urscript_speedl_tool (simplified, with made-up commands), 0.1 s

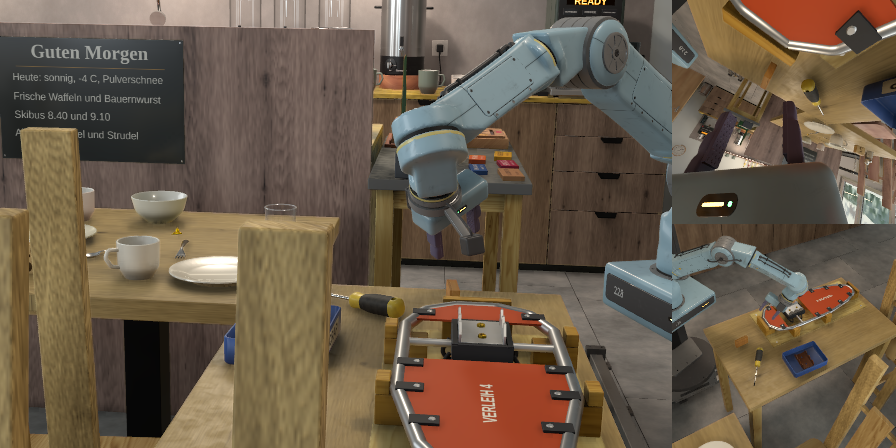R 148 316 1310, 15 83 53, -76 44 -47, 58. Base. Camera 445, 0 21 98, 100 -2 0

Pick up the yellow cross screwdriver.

speedl(in_tool([-0.076, -0.047, 0.049, -0.28, -0.56, -1.90]), a=5)
rq_move(50)
set_base([0.000, 0.000, 0.00])
